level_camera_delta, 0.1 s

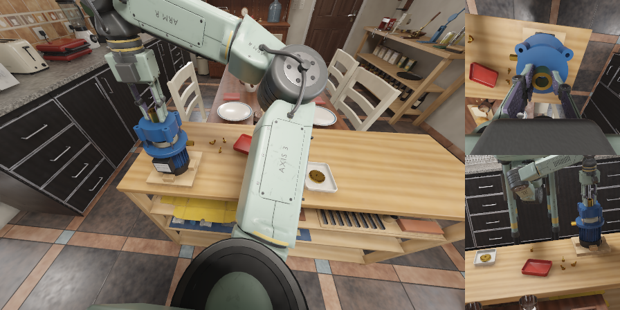R -221 238 387, 0 100 -1, -100 0 -1, 32. Base. Head 5 47. Camera 490, 0 73 68, 100 0 0

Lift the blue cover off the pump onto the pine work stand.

R501466508501500500468
